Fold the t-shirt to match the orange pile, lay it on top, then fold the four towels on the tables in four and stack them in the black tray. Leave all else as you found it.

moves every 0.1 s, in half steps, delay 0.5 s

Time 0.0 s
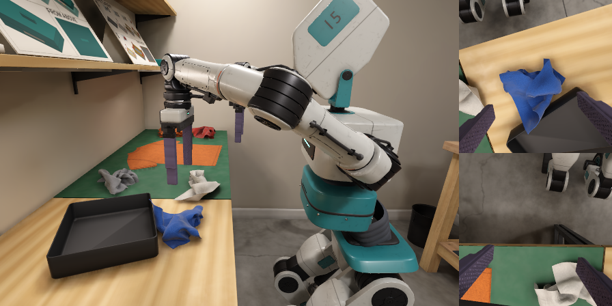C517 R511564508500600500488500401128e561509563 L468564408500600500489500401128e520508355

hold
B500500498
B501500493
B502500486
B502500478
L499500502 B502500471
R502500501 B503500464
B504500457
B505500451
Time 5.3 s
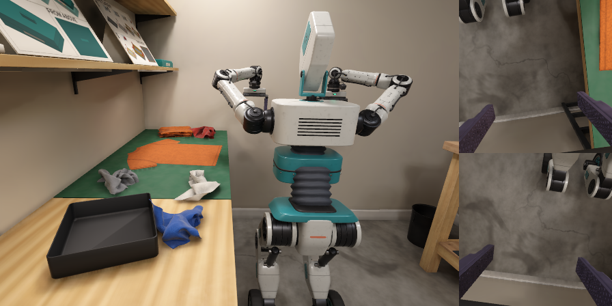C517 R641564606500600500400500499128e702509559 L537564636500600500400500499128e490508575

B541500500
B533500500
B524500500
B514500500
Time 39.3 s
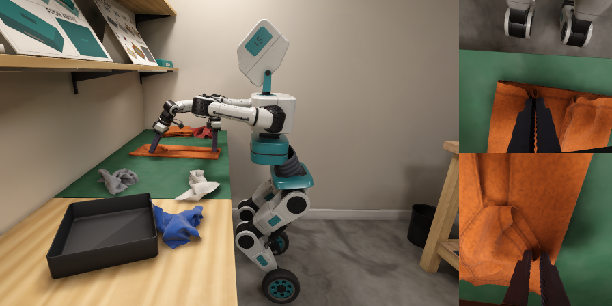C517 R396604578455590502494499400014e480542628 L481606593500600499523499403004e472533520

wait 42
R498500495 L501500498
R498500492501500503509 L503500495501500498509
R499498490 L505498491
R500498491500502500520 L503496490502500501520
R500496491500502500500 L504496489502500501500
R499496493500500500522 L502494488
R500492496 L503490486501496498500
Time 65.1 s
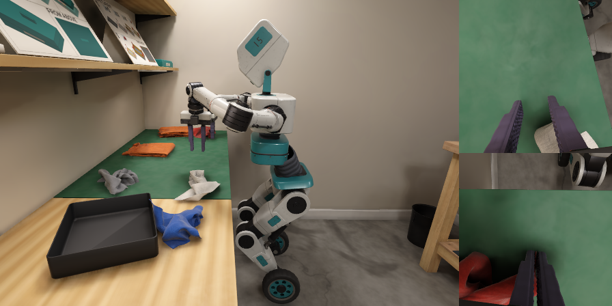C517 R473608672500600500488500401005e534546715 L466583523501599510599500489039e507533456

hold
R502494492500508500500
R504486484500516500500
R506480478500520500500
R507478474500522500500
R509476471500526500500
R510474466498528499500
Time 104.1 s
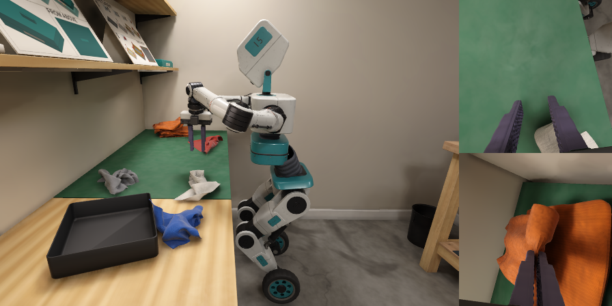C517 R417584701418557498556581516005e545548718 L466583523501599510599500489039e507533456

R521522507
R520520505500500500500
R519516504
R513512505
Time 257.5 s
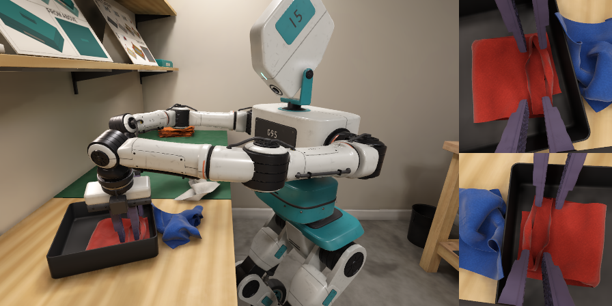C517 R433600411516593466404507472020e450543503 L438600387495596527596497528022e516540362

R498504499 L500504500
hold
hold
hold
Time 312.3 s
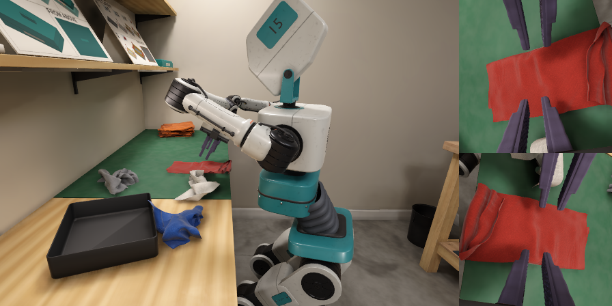C517 R478590546459585468409458505020e571547597 L472590522461587529590543495020e465516435

R438514500e448502473 L439512507
R453512501e462504479 L453512506504500500500
R466516504502500501500 L466516504
R473520503 L473520503
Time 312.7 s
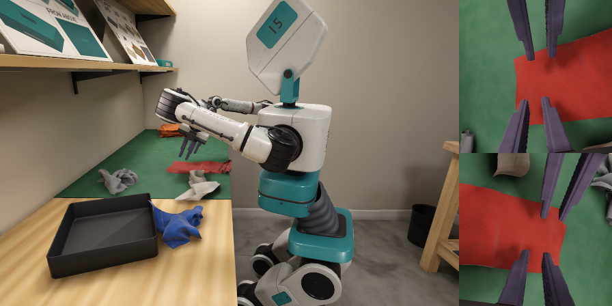C517 R453592544460586467409459504020e549547591 L446593525462587533591541496020e460523429

R477522503 L480520503
R485522503 L485520503
R489520503 L489520503
R492516502 L493518501
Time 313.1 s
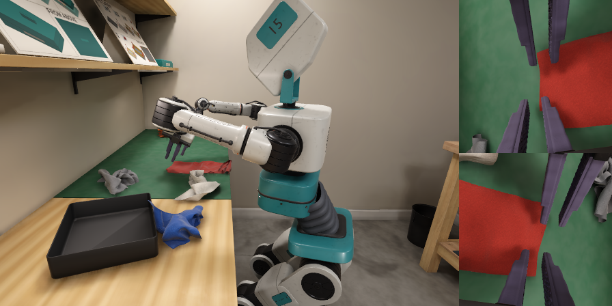C517 R439595543460585466409459504020e537547585 L432596526463586536591540497020e458528427

R496510500 L496510500
hold
hold
hold
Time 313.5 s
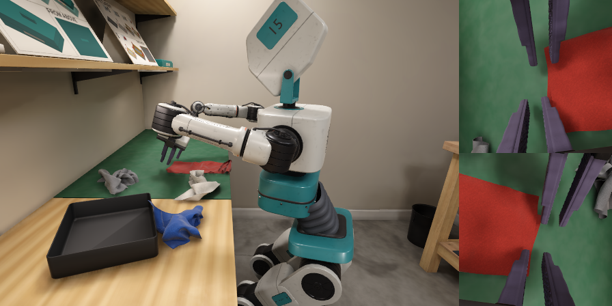C517 R434600544461585466409459504020e533549582 L427600527463585537591541497020e457532428

R500502500 L500502500
R500506500 L499506502
R500510500 L499510502
R500512500 L499510502
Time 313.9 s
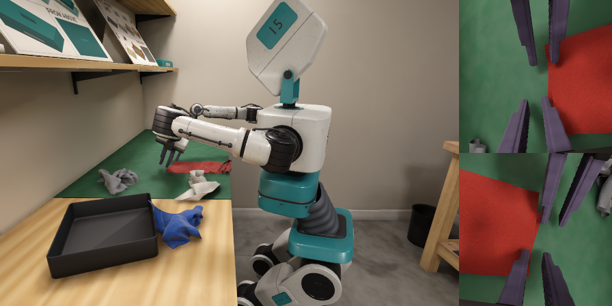C517 R433602544460585466409459504020e533550582 L426602527463585537591541497020e457533428

R500510500 L499510502
R500508500 L499508502
hold
hold
L500502500
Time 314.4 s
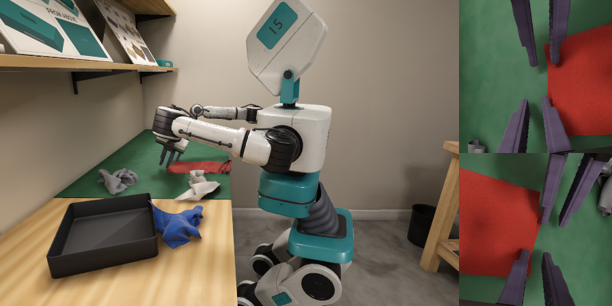C517 R433603544460585466409459504020e533551582 L426604527463585537591541497020e457534428

hold
hold
R498502499 L499502502
L499504502
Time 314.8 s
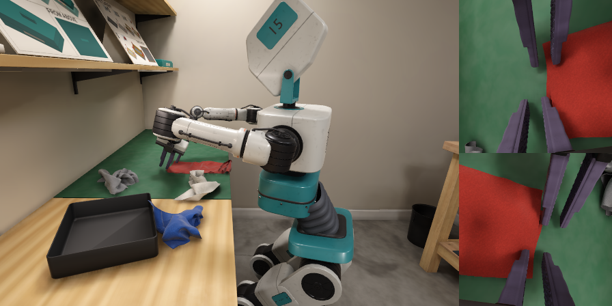C517 R433605544460585466409459504020e533552582 L426605527463585537591541497020e457534429

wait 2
R499504502 L499504502
hold
R498504503 L499506502
R499504506
R498504508
R499504511
R499506511 L499504502
R499506513
R498506515500500500500
R499508518 L499506502
R500508521
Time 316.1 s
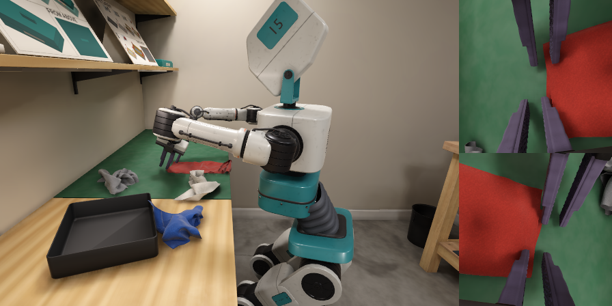C517 R433605544460585466409459504020e533552582 L426605527463585537591541497019e457535429

R500510521
R499510522
R499512522
R501512514
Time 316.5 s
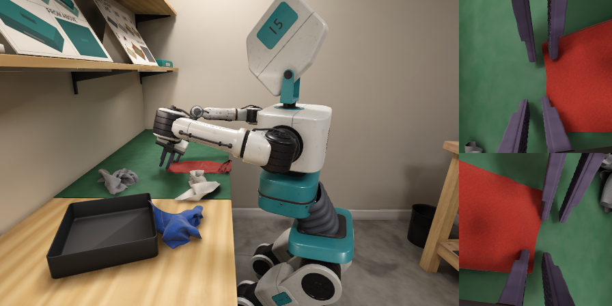C517 R432605546460585466409459504020e533552582 L426605527463585537591541497019e457535429

R502512508
hold
hold
R503504506 L499498502
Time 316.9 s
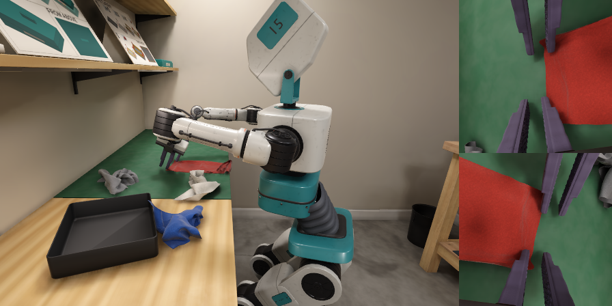C517 R432605549460585465409458504020e533553582 L426605527463585537591541497019e457535429

R503498506501500498503 L499492502500500500503
R503490504 L501484503
R502482501503500499504 L502478501500500500504
R503480499 L503482499
R505484498501500498503 L505486498498500499504
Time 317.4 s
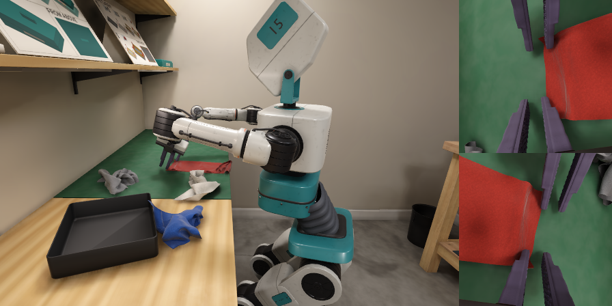C517 R432605551460585465409458504020e533553582 L426605527463585537591541497019e457535429

R514492499500500491500 L517492498498502492500
R527496497500502484504 L531496499497502485503
R547500494501504478500 L551500494497502480500
R566500493502504476504 L574500491497502477504
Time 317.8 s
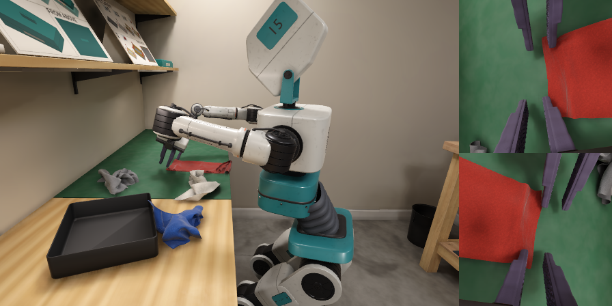C517 R432602552460585466409459504024e534551582 L426602528463585537591541497024e457533429

R583500491502502476500 L591498489495502476500
R590500491502502476504 L600500489495502476504
R587500492501502473500 L598500488496502475500
R580500492501502473503 L588500490496502475503e500498500
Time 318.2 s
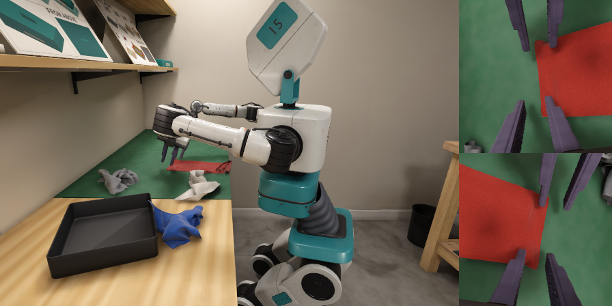C517 R437601551467588467406467505031e533549582 L431600527470589536594533496031e458532429

R561500493502502476500 L568500492495504476500
R544500495502502480500 L549502495495504481500
R530508496501502487500 L530510496497502489500
R520516497 L520516497500500496500
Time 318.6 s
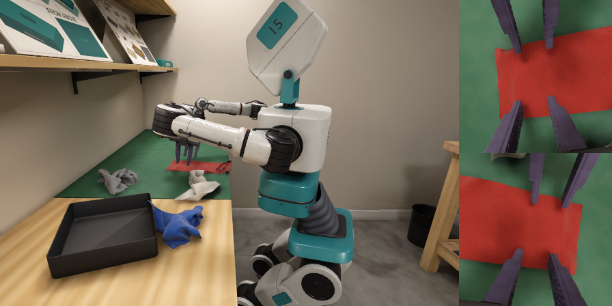C517 R455601549483594469402484506039e538547586 L451600525487593533598516493039e457532428

R514522499 L514522499
R507524499 L510526499
R504524500 L504524500
R503522499 L500520500
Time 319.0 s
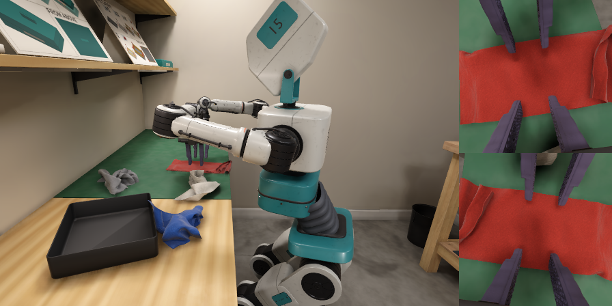C517 R467601548497596471400500508042e541545587 L464600523502595530600501491042e457532428

R502512501 L500512500
R500504500
R500504500
hold
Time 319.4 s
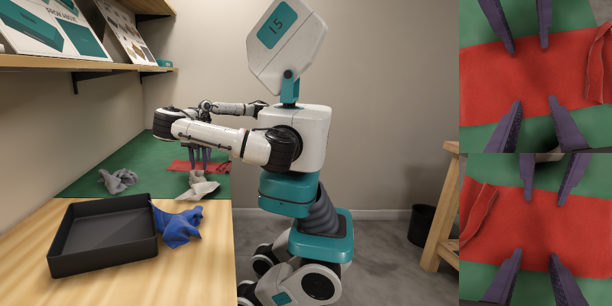C517 R469605548498596470400501509042e542547588 L467605523503595530600500491042e457535428

L500502500
L500506500
R500506500 L501510503
L501512503
hold
R501508498
R501508498498500499492 L501510503498500499493
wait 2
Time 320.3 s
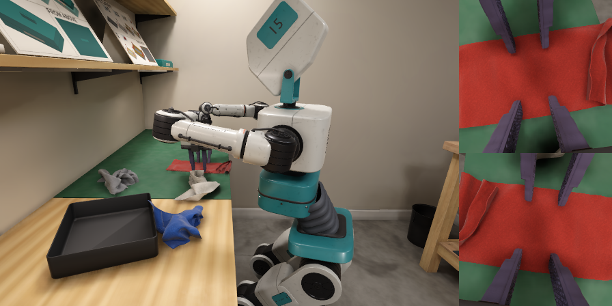C517 R470607548498596471400501509042e543548588 L467607523503595531600500491042e457536428

hold
R500508500501500498497 L500510500500500500496
R500508500501500498497
R500508500500500500493 L498510499500500500494
hold
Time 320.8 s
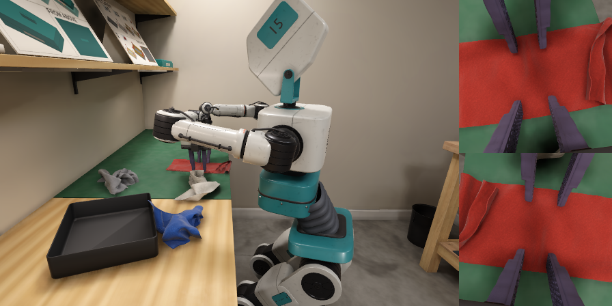C517 R470607548498595470400500509035e543548588 L467607523503595530600500491035e457536429

hold
R500508500499500497504
hold
hold
